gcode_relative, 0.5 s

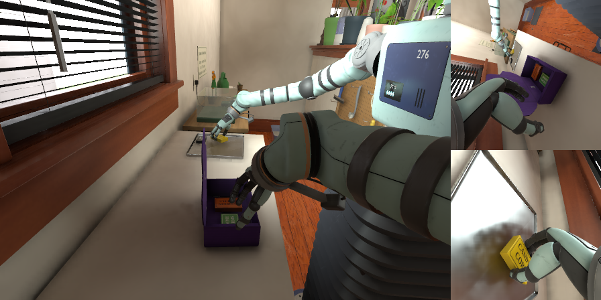R 533 -522 32, 31 -26 -92, 64 77 0, 40, tips 13 12 104, 18 64 105, 3 65 105. L 428 186 156, 42 5 -91, -11 99 1, 54, tips 12 -6 104, 18 -73 105, 3 -72 105. Base. Camera 433 537 424, 6 -92 -40, -100 -8 2

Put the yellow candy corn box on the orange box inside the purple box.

T1 G91 G1 X-11.3 Y65.4 Z62.6 A-0.2 B0.1 C5.8 S25.7
T2 G91 G1 X0.0 Y0.0 Z0.0 A0.0 B0.0 C0.0 S54.3
